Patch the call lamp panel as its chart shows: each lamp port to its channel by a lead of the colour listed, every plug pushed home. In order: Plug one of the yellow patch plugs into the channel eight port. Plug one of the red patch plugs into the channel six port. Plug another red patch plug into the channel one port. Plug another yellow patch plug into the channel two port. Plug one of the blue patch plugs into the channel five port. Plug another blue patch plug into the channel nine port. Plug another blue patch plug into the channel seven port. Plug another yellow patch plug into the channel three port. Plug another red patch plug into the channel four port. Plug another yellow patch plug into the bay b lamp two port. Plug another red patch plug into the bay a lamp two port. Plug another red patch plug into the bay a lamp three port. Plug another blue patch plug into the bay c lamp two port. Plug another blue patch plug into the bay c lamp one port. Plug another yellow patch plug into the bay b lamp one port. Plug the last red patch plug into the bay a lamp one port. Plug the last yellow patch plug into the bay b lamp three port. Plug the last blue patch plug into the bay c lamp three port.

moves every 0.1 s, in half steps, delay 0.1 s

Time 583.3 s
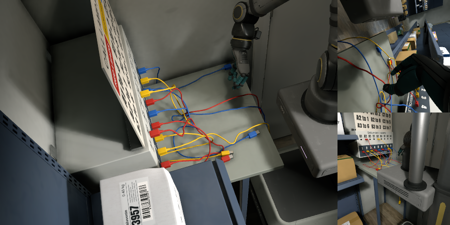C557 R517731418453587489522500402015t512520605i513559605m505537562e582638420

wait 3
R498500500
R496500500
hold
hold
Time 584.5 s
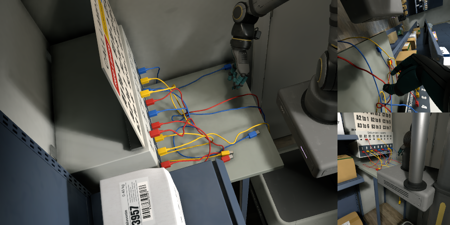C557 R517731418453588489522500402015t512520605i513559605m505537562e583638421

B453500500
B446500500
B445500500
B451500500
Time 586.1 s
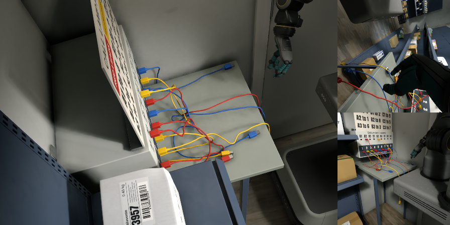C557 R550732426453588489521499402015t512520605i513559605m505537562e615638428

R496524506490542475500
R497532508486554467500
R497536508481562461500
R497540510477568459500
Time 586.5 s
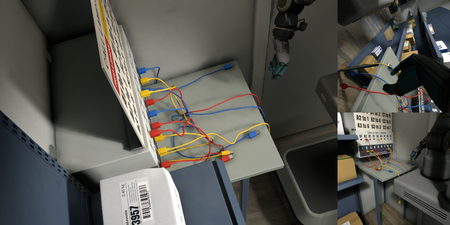C557 R550736427464593494498492400015t512520605i513559605m505537562e614639430

R497540512475570460500
R497542512473570460500
R497542514473568460500
R497542514471568462500
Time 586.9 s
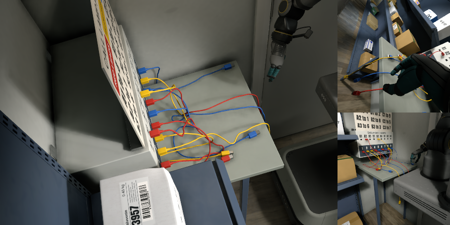C557 R550742429482598491459484410015t512520605i513559605m505537562e613641435

R497542516469568462500
R497542516468568464500
R495544514466566464500
R493544514464566466500
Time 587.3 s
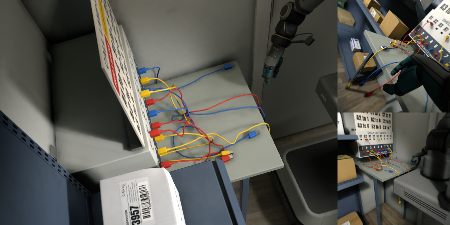C557 R550749431497597478426482434015t512520605i513559605m505537562e611645440

R491544511462566466500
R491544509460566469500
R488546507458566469500
R486548507456564471500
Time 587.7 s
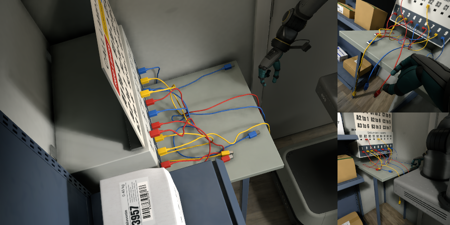C557 R549755432502590457406487468015t512520605i513559605m505537562e610651447

R484554505456562471500
R482566503458556475500
R480578499463548478500
R478588499473534484500
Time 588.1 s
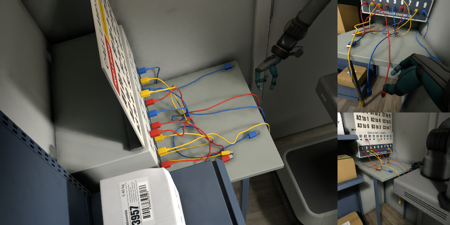C557 R546764432497577437400499502015t512520605i513559605m505537562e609659454

R478588497481522489500
R482572497492512495500
R488552497
hold
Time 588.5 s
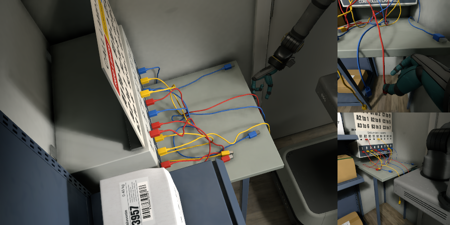C557 R543777432494570429401505514015t512520605i513559605m505537562e607673461

R498514498
hold
hold
R498500500
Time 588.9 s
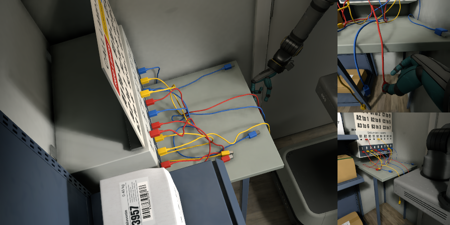C557 R543779431493571430401505515015t512520605i513559605m505537562e607677463

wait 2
R496506498500500496500
R494514494500500494500
R491528491501500490500
R489536487501500488500
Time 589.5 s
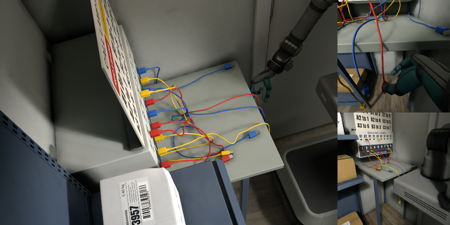C557 R542780431494571430401507515015t512520605i513559605m505537562e606677463

R491540485501500488500
R493538482t501503500i500499500
R497530482t501505500i500497500
R497522486502500498500
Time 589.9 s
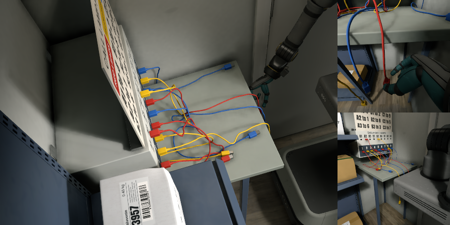C557 R541786429498571430402513515013t513522605i513558605m505537562e602681463

R497514490t500504500i500497500
Rt500504500i500496500
Rt500504500
Rt500504500i500496500
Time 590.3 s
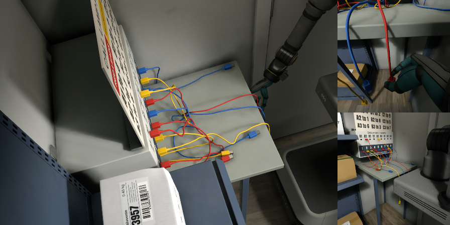C557 R541789427499572430402513515006t513527605i513555605m505537562e602684464

Rt500501500i499500500
Rt500505498i501495498m500500499
Rt501510497i502490497m500500497
Rt501513495i502487496
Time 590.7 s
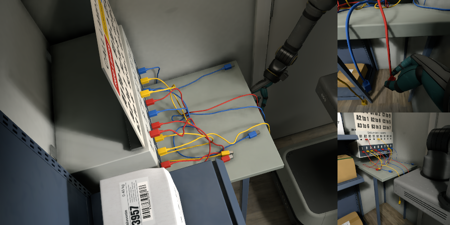C557 R541789427499572430402513515004t513528604i513553605m505537562e602684464

Rm500500497
Rt500506498i500494498m500500499
Rt500499500i501500500m500500502
Rt500498500i500501500m500500502
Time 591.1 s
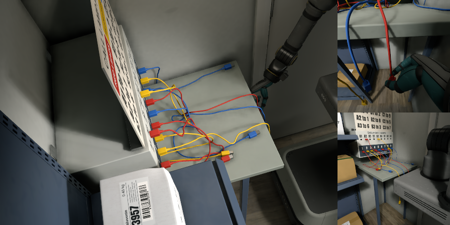C557 R541789427499572430402513515004t513529604i513553605m505537559e602684464

Rt500498500i500502500
Rt500498500i500502500
Rt500497500i500503500
Rt500496500
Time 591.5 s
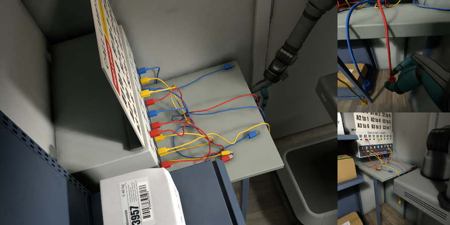C557 R541789427499572430402513515007t513526604i513555605m505537561e602684464

Rt500496500m500500501
Rt500497500
Rm500500501
hold
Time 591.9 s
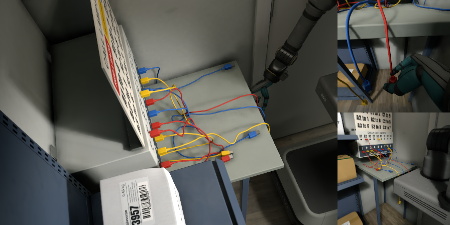C557 R541789427499572430402513515012t513522604i513557605m505537562e602684464

Rt500499500
hold
hold
R500500502494502500500
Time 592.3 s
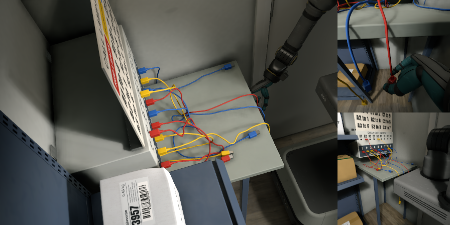C557 R541789427499572430402513515013t512521604i513557605m505537562e602684464

R502500504486506503500
R502500506474510506500
R503502508464512506500
R503502510460514509500
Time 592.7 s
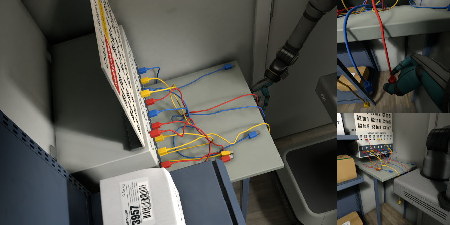C557 R541789428495566425402513517013t512521604i513557605m505537562e602685464

R503504510458514507500
R503502508464512506500
R502502504474508504500
R500500502484504503500
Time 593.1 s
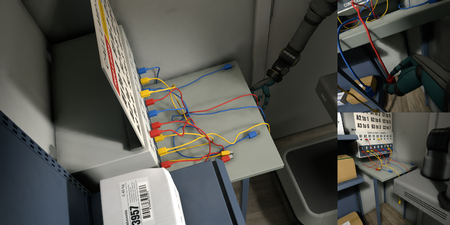C557 R541789429487548413403513521013t512521604i513557605m505537562e603692465

R500500500
hold
hold
hold
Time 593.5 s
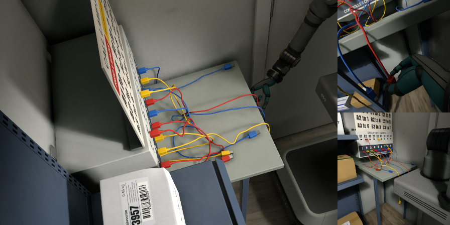C557 R542788429486544411403513522013t512521604i513557605m505537562e603695465

R500502500500504502500
R498502500502508506500
R498504500503514510500
R498504500505520514500
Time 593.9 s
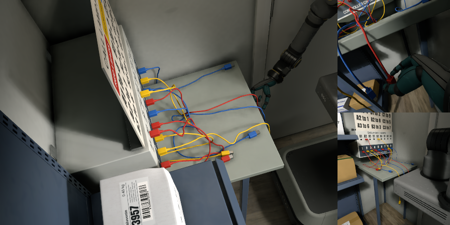C557 R542789429483544412404511524013t512521604i513557605m505537562e604695466

R498506500503520516500
R498504502503516514500
R498502500503510510500
hold
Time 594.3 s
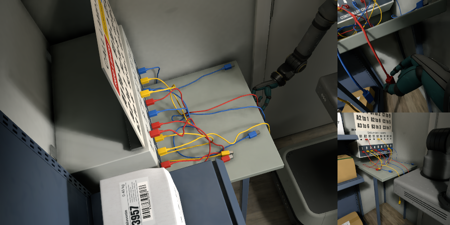C557 R541789429471544415406504533013t512521604i513557605m505537562e611699467

hold
Rt500502500i499499500
Rt500504500i499497500
Ri500496500
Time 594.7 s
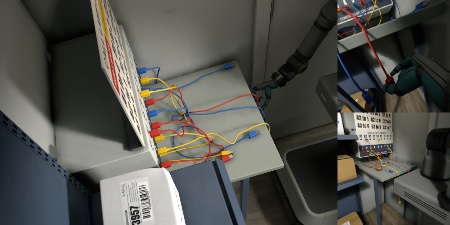C557 R541789429469544415406502535012t512522604i513557605m505537562e613701467

Rt500504500i500496500
Ri500496500
Rt500503500i500496500
Rt500503500i500495500
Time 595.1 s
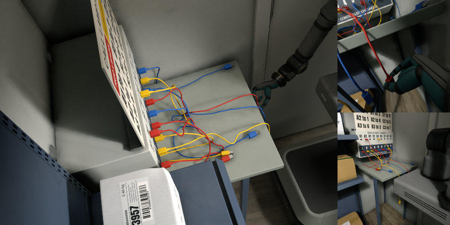C557 R541790429469544415406502535006t513526604i513553605m505537562e613701467

Rt500502499i500497499
Rt501507498i501493497m500500499
Rt501512496i502489495m500500497
Rt501513496i502489496
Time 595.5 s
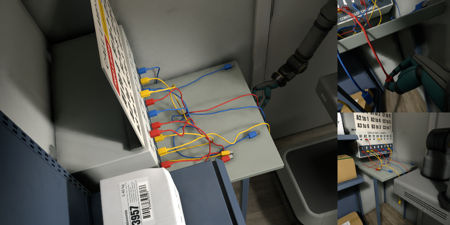C557 R541790429469544415406502535005t513526604i513551605m505537562e613701467

Rm500500497
Rm500500497
hold
Rm500500497
hold
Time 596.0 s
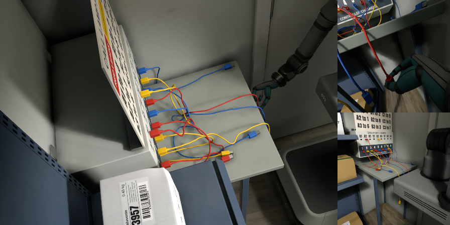C557 R541790429469544415406502535004t513527604i513551605m505537557e613701467

hold
R500492500t502512496m500500498
R502482500
R504462502
R504444502504500498500m500501498
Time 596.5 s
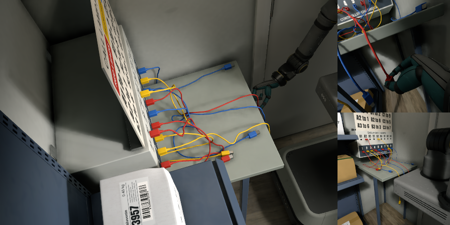C557 R541788429469544415406502535004t513527604i513551605m505537554e613700467

R502426504514500495500
R498412504528500492500
R494404504545500487500
R490398505559498482500
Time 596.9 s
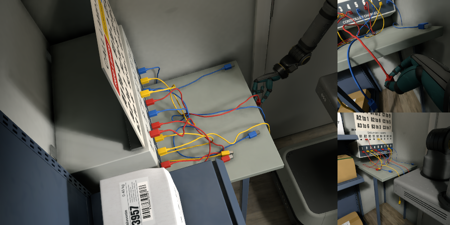C557 R541777430470552420407501536004t513527604i513551605m505538552e616689466

R486396503569496479500
R484398499573492477500e513356429
R479400491573486479500e461336396
R471404486575480479500e421326357
